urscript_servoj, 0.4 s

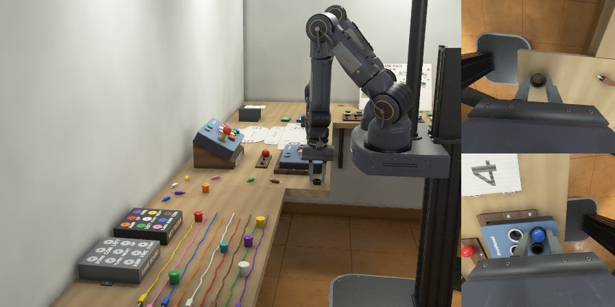R joints 6 35 1 132 -63 23 -36, 326 -217 62, 0 0 -100, -100 0 0, 34. L joints -31 53 -22 134 -63 3 -11, 298 129 23, 0 0 -100, 100 0 0, 32. Torso joints 569. Base. Camera 246 1953 640, 19 -94 -28, -98 -19 -2
servoj([0.1132, 0.6128, 0.0137, 2.2988, -1.0959, 0.4006, -0.6199]) # right
rq_move(175) # right
servoj([-0.5343, 0.9261, -0.3766, 2.3310, -1.0956, 0.0438, -0.1848]) # left
rq_move(181) # left
set_torso([0.569])
set_base([0.000, 0.000, 0.0000])

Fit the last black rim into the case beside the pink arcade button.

servoj([0.1417, 0.5580, 0.0654, 2.3043, -1.0233, 0.4511, -0.6899]) # right
servoj([-0.5344, 0.9279, -0.3772, 2.3301, -1.0957, 0.0426, -0.1847]) # left
rq_move(255) # left
set_base([0.000, 0.000, -0.0001])
